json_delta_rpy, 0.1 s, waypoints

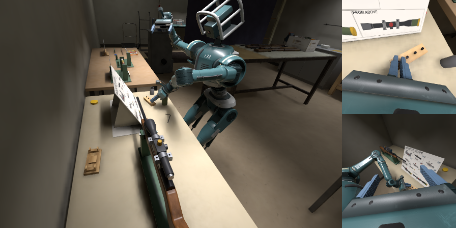R 343 -219 472, 46 81 -36, 85 -52 -8, 110. L 437 -61 40, 64 -30 -70, -42 -91 0, 7. Base. Camera 699 972 629, -31 -77 -55, -94 33 7

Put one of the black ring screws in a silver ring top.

{"left": {"position": {"x": -0.1, "y": 3.5, "z": 23.6}, "rotation": {"roll": 0.2, "pitch": 0.5, "yaw": 0.0}, "grip": 0.00}, "base": {"forward": 0.3, "left": 0.3, "turn_left": 0.0}}
